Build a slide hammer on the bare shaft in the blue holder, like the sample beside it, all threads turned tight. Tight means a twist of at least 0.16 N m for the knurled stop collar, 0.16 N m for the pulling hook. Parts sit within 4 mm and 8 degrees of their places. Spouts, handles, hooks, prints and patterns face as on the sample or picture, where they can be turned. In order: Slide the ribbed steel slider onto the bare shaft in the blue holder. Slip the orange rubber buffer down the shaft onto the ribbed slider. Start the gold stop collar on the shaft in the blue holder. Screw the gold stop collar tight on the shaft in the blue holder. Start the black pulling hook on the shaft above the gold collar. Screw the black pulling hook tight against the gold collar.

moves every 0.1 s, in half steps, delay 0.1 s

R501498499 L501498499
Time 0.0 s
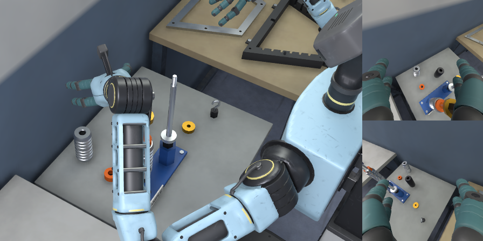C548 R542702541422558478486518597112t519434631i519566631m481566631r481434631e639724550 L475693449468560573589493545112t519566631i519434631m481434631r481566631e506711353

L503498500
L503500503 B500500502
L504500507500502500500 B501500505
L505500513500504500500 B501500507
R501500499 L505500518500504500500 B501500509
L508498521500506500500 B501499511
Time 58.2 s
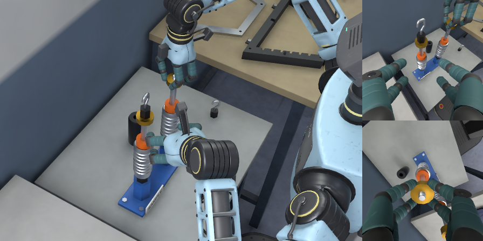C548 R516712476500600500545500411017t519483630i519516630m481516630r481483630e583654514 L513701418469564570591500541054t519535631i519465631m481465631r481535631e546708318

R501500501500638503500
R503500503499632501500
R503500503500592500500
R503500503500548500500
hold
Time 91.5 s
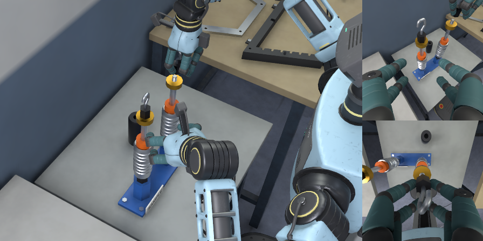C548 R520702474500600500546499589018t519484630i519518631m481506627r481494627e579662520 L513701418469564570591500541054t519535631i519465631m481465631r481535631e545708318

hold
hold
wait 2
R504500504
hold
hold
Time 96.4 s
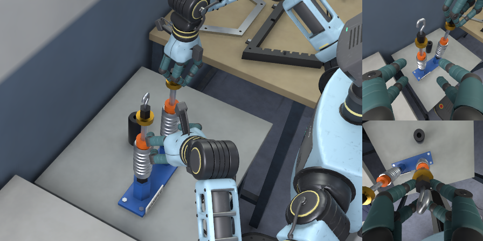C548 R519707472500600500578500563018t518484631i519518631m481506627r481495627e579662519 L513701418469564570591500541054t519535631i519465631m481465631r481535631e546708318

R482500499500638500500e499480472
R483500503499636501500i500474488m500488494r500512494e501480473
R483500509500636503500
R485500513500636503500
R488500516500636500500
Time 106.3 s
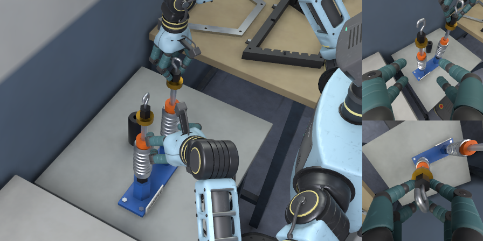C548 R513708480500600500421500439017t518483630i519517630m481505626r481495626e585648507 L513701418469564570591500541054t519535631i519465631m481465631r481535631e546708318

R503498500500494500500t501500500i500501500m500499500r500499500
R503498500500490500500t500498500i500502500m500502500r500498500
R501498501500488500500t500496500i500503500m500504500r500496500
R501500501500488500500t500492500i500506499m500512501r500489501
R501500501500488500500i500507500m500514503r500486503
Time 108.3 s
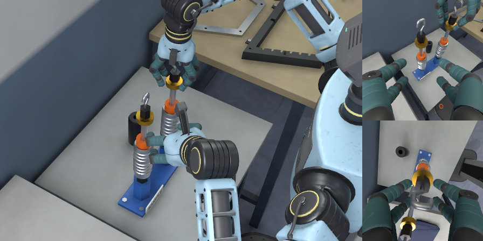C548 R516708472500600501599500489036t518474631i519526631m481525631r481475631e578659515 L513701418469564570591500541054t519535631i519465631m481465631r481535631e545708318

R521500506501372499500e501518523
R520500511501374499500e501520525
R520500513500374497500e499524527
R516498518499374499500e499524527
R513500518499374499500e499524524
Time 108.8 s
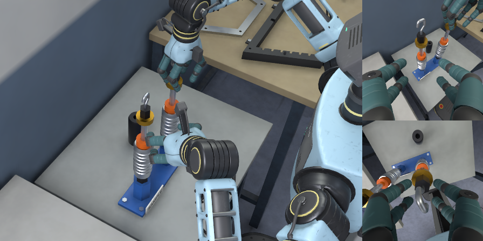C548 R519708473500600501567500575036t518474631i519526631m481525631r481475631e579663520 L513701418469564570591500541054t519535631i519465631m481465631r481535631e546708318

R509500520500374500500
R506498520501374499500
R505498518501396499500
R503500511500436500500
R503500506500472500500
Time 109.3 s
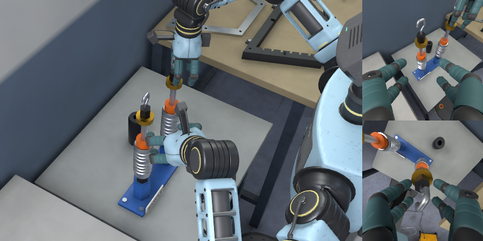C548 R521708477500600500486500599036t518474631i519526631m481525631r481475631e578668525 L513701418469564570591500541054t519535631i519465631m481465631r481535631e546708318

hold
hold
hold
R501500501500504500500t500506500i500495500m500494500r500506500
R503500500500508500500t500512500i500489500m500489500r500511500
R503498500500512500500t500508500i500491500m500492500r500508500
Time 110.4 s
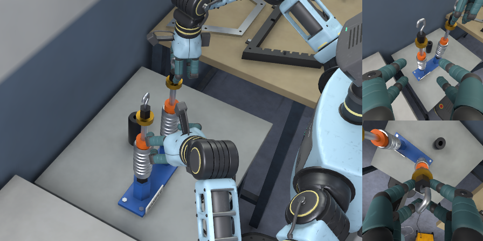C548 R521708477500600500488500599019t518483630i519517630m481505626r481495626e578669525 L513701418469564570591500541054t519535631i519465631m481465631r481535631e546708318

R503496491500550500500
R501496487500586500500e502480483
R499498483499612501500i500463477e504472479
R497498483500622503500
R492498485500626503500
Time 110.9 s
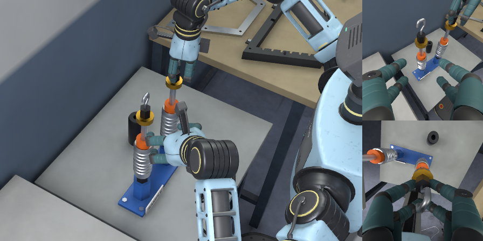C548 R520708475500600500531500595018t518483630i519517630m481505626r481495626e579666523 L513701418469564570591500541054t519535631i519465631m481465631r481535631e546708318

R488498486499626501500
R485496489499626501500
R484498493499626501500t500524488i500464478m500476484r500524484
R484498496501626501500
R483498501501626501500e499478472
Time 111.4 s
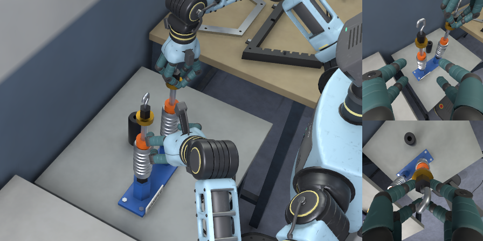C548 R517708472500600500595500532018t518483630i519517630m481505626r481495626e578662518 L513701418469564570591500541054t519535631i519465631m481465631r481535631e546708318

R485498505501628501500e503478473
R485496508500628503500e503480476
R486496512500626503500e504484479
R488496516499626501500e505484480
R491498519499626501500
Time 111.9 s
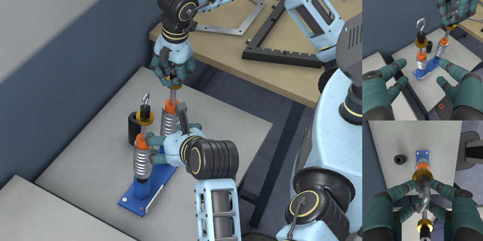C548 R513708472501600500581500441018t518483630i519517630m481505626r481495626e578658512 L513701418469564570591500541054t519535631i519465631m481465631r481535631e546708318

R495496520501626501500
R498498520501626501500
R502498521501626501500
R505496521499626501500
R508496521499626501500
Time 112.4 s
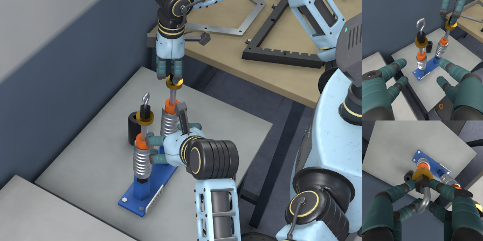C548 R511708476500600500500500400018t518483630i519517630m481505626r481495626e581654509 L513701418469564570591500541054t519535631i519465631m481465631r481535631e545708318

R512496519500626500500e521474484
R513498518500620500500
R513498512500586500500
hold
Rt501523489i499464478m500477484r500523484
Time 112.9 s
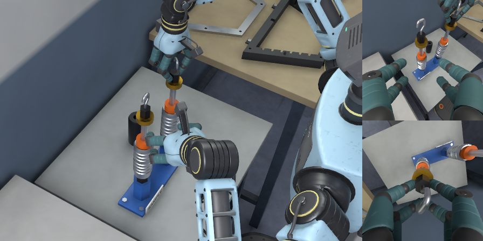C548 R513708480500600499423499436018t518483630i519517630m481505626r481495626e585649507 L513701418469564570591500541054t519535631i519465631m481465631r481535631e546708318

hold
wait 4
R504496501
hold
hold
R503496500500496500500t500512495i499480491m500488493r500513493
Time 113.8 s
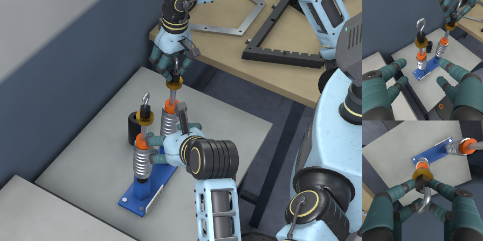C548 R513708480500600499419499441018t519483630i519517630m481505626r481495626e585648507 L513701418469564570591500541054t519535631i519465631m481465631r481535631e546708318

R503496500500492500500t499500500i500499500m500499500r500499500
R503496500500490500500t500498500i500502500m500502500r500498500
R503496500500490500500t500496500i500504500m500504500r500496500
R501498501500488500500t500493500i500507500m500512502r500489502
R500498500500482500500t500493501i500507500m500514503r500486503
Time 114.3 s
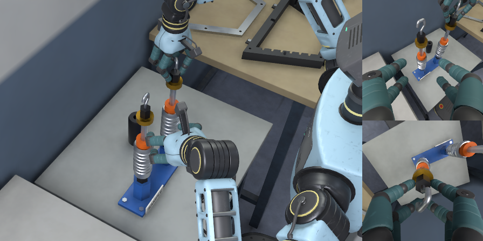C548 R513708480500600499423499436026t518480630i519521631m481508627r481491627e585649507 L513701418469564570591500541054t519535631i519465631m481465631r481535631e546708318

R497500494500446500500t500497501i500503500m500513503r500487503
R494500489501408499500m500509502r500491502
R494500483501378499500m500506501
R495500482500368500500m500504501r500497501
R499498480500364500500t500499500r500498501
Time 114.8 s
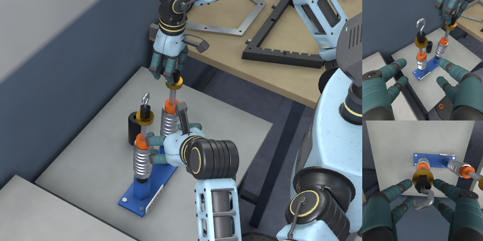C548 R512708477501600500469500405034t518475631i519526631m481524630r481476630e582652508 L513701418469564570591500541054t519535631i519465631m481465631r481535631e546708318

R505498480500364500500
R509498478500364500500e486518509
R512500481500364500500e489516509
R515500484500364500500
R519500488501364499500
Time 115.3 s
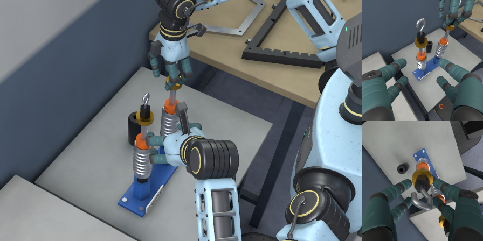C548 R512708473500600500564500424035t518474631i519525631m481525631r481475631e579656511 L513701418469564570591500541054t519535631i519465631m481465631r481535631e546708318

R522498494501362499500
R524500495500362500500
R524500501500364500500
R524500503500364500500e501518525
R523498508501364499500e502518524
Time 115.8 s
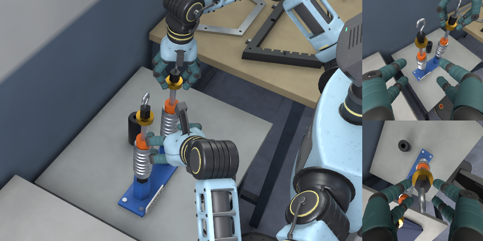C548 R517708471500600501599500515035t518474631i519525631m481525631r481475631e578661516 L513701418469564570591500541054t519535631i519465631m481465631r481535631e546708318

R522498512501364499500e501520525
R518498516501364499500e499524527
R515500519500362497500e498526526
R511500521500362497500e498526523
R506498522500364500500e498526520
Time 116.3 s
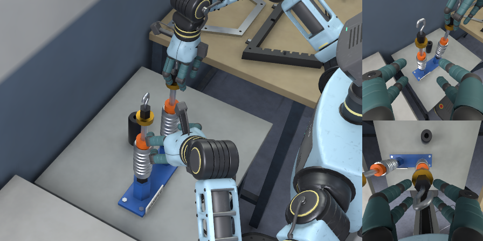C548 R520708474500600500538500592035t518474631i519525631m481525631r481475631e578665522 L513701418469564570591500541054t519535631i519465631m481465631r481535631e546708318

R504488523500364500500e498522514
R498478523500364500500e495518509
R494472521501364499500e492514500
R491470519501362499500e491508495
R486470515501362499500e493496488
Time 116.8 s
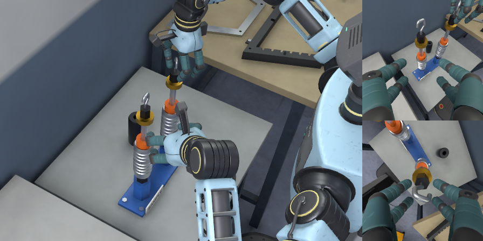C548 R519704479499600500442500581035t518474631i519525631m481525631r481475631e578669525 L513701418469564570591500541054t519535631i519465631m481465631r481535631e546708318

R483468512500362500500e494488483
R482468508500364500500e494482478
R483470503500370500500e489488476
R490478502500408500500
hold
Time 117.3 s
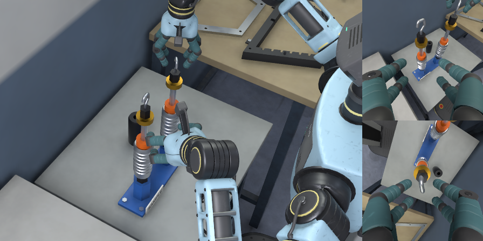C548 R515698481500600499400500495035t518474631i519525631m481525631r481475631e576667521 L513701418469564570591500541054t519535631i519465631m481465631r481535631e546708318

R501496501501484501500
hold
hold
R501500501500500500500
hold
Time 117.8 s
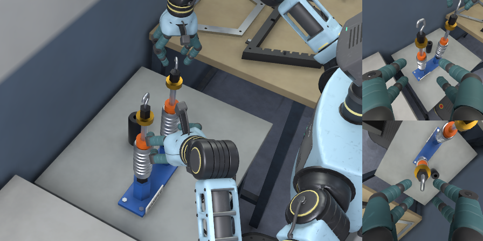C548 R515697481500600500402500482035t518474631i519525631m481525631r481475631e576667521 L513701418469564570591500541054t519535631i519465631m481465631r481535631e546708318

hold
hold
hold
R504498501500504500500t500505500i500496501m500495500r500505500
R504498501500508500500
R504498501500510500500t500505500i500496500m500495500r500505500
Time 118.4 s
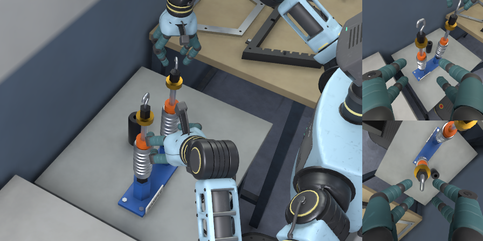C548 R515697481500600500401500483031t518477631i519524631m481523631r481477631e576667520 L513701418469564570591500541054t519535631i519465631m481465631r481535631e546708318

R506500500500512500500t500505500i500495500m500495500r500505500
R507500501500514500500t500505500i500494500m500495500r500505500
R507500501499516501500t500505500m500495500r500505500
R506498503499520501500t500505500i500495500m500495500r500505500
R507498501500526500500t500505500i500495500m500495500r500505500
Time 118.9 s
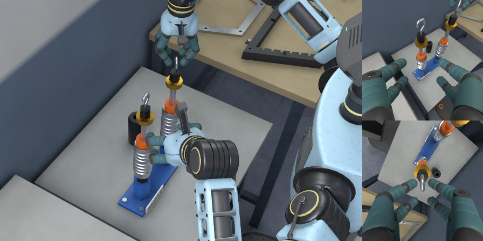C548 R516697481500600500400500493017t518484631i519517631m481516631r481484631e576667521 L513701418469564570591500541054t519535631i519465631m481465631r481535631e546708318

R510498501500542500500t500505500i500495500m500495500r500505500
R511500500500558500500t500505500i500495500m500495500r500505500
R516500498500586500500t500505500i500495500m500495500r500505500
R521500495500610500500t500505500i500495500m500495500r500505500e518480501
R521498489499628501500t501500500i500495500m500495500r500505500e520474499
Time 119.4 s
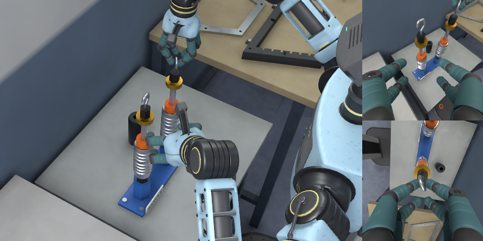C548 R517697480500600500406500535003t518491631i519510631m481509631r481491631e577666521 L513701418469564570591500541054t519535631i519465631m481465631r481535631e546708318

R518500487499634501500t500505498i500492497m500494498r500507497e518474495
R515500484499636501500t500515492i500477487m500480488r500521488e514476491
R512500481500636500500t500526485i500465475m500467476r500534475e511476485
R508498480500636500500t500526483i500464471m500464471r500536471e508474480
R505494480499636501500i500466473m500465472e508472477
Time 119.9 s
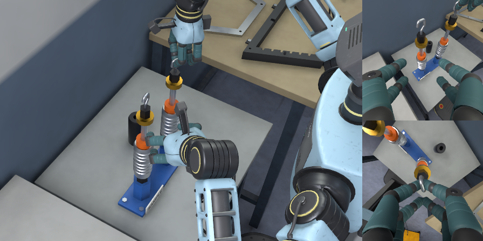C548 R520698477500600500479500598000t518496629i519504630m481505630r481495630e581660520 L513701418469564570591500541054t519535631i519465631m481465631r481535631e546708318

R499494480500636503500t501522485e506472473
R495492482500636503500e505474469
R492492482501636501500e503474465
R490492485501636501500e502476463
R485492489501636501500e500478462
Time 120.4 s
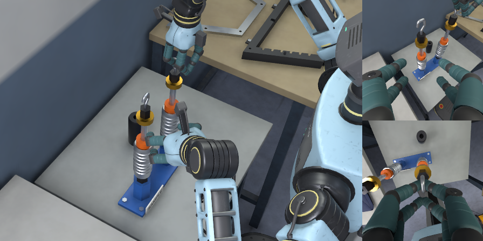C548 R519698472501600499572500570000t519497629i519504630m481505630r481496630e582655515 L513701418469564570591500541054t519535631i519465631m481465631r481535631e546708318

R484492493501636501500e500480462
R483492498501636501500e500482462
R484492502501636501500e500484462
R483492506501636501500
R486492509503634500500
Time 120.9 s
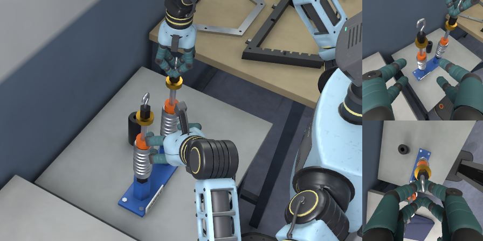C548 R514698471500600499597499476000t519497629i519504630m481505630r481496630e583651507 L513701418469564570591500541054t519535631i519465631m481465631r481535631e546708318

R489492512503624500500
R492492512503610500500
R495492511500594500500e493502490
R496492510500582500500
R497494509500568497500
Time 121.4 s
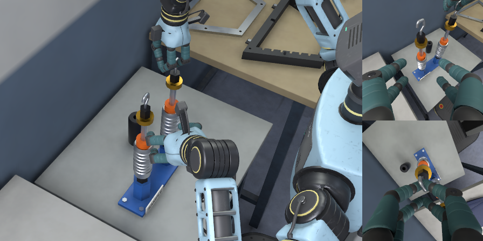C548 R512698474499600500547500412000t516496629i519505630m481505630r481496630e583649503 L513701418469564570591500541054t519535631i519465631m481465631r481535631e546708318

R499494507500556497500e491504497
R500494506500546497500
R499494504500538497500e490510505
L501500499
R500494500499514499500
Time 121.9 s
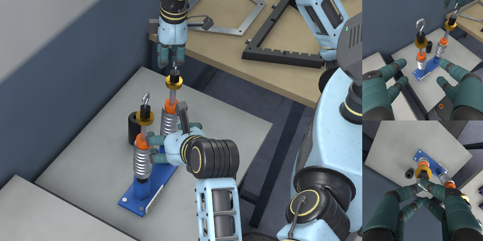C548 R512698476500600500513500401000t514497629i519502629m481505630r481496630e583649504 L513701418469564570591500541054t519535631i519465631m481465631r481535631e546708318

Rt506522486i498469474
Ri498469474
R499492499500504500500t507522486i498469474
Ri497469474
Ri497469474
Rt503512493i498482489m500480488r500520488
Rt500500499i500499500m500499500r500499500
Rt500498500i500502500m500502500r500498500
R499494499t501496500i500504500m500504500r500496500
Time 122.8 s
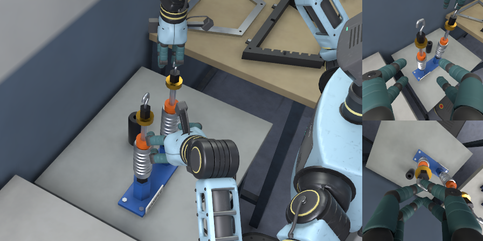C548 R512698476500600500511500401000t513496629i519503629m481506630r481494631e583650504 L513701418469564570591500541054t519535631i519465631m481465631r481535631e546708318

Rt502489501i500513500m500510500r500491500
Rt504476501i500528500m500519500r500480500
Rt506473501i500532501m500518501
Rt505483500i500533501
Rt503497500i500520500m500506500
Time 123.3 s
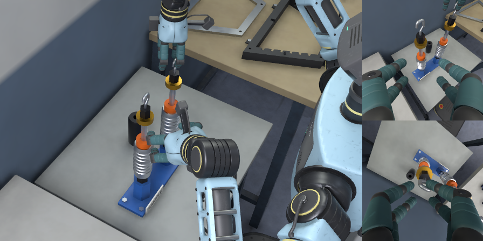C548 R512697476499600500509500400031t516474630i519520629m481522631r481478631e583649504 L513701419469564570591500541054t519535631i519465631m481465631r481535631e546708318

Rt501504501i500501501
Ri500492501
Ri500491501
hold
hold
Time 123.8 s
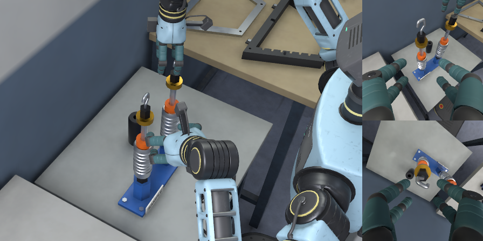C548 R511697476500600500509500400043t519472631i519531631m481528631r481472631e582650504 L513701418469564570591500541054t519535631i519465631m481465631r481535631e546708318

R503490500
R504474501
R504454501
R504438501
R504428501
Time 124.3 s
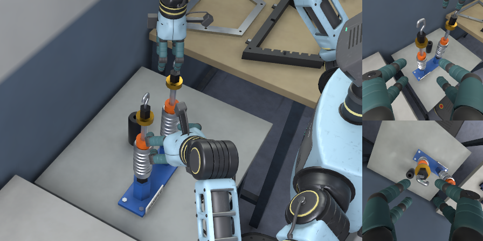C548 R511694475500600500509500400041t519472631i519528631m481528631r481472631e582649503 L513701418469564570591500541054t519535631i519465631m481465631r481535631e546708318

R504424501
R523430502
R555442505
R589458510
R614470513e592458551
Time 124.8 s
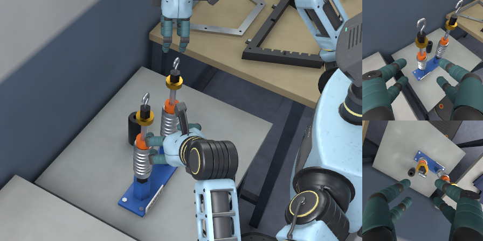C548 R514679475500600500509500400041t519472631i519528631m481528631r481472631e584647500 L513701418469564570591500541054t519535631i519465631m481465631r481535631e546708318

R621480514e594470558
R618486512e584486562
R601490509e566496556
R575492507e545502542
R550494505e525504529
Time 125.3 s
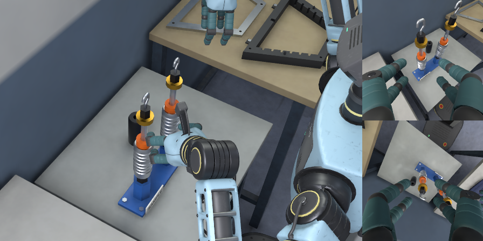C548 R538674478499600500509500400041t519472631i519528631m481528631r481472631e603641512 L513701418469564570591500540054t519535631i519465631m481465631r481535631e546708318

hold
R511498502
hold
hold
hold
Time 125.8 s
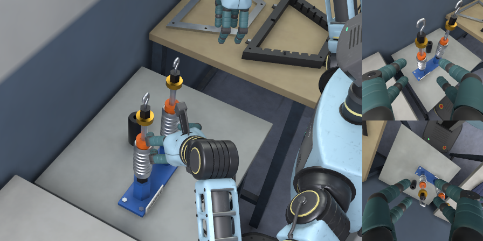C548 R543674478500600500509500400041t519472631i519528631m481528631r481472631e606642516 L513701418469564570591500541054t519535631i519465631m481465631r481535631e546708318

hold
hold
hold
hold
hold
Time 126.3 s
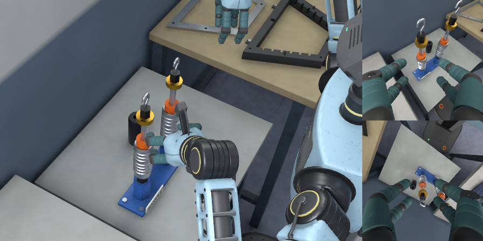C548 R543674478500600500509500400041t519472631i519528631m481528631r481472631e606642516 L513701418469564570591500541054t519535631i519465631m481465631r481535631e546708318

hold
hold
hold
hold
hold
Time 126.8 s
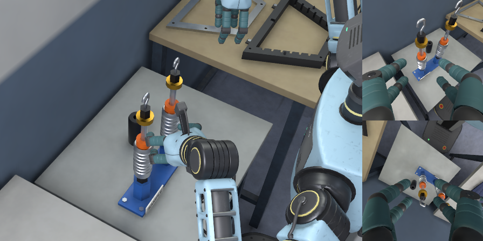C548 R543674478500600500509500400041t519472631i519528631m481528631r481472631e606642516 L513701418469564570591500541054t519535631i519465631m481465631r481535631e546708318

done
